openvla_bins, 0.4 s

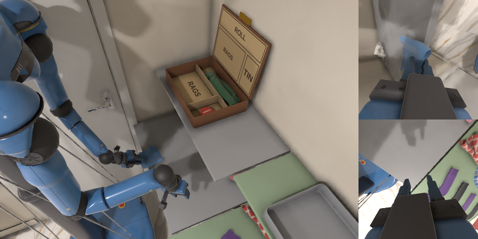R 10 322 1060, 29 55 78, 93 2 -36, 45. L -201 228 1379, 73 18 66, -56 71 43, 24. Base. Camera 1196, -5 -65 -75

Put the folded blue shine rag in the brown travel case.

128 128 128 128 128 128 122 125 129 127 128 128 128 29 128 128 128
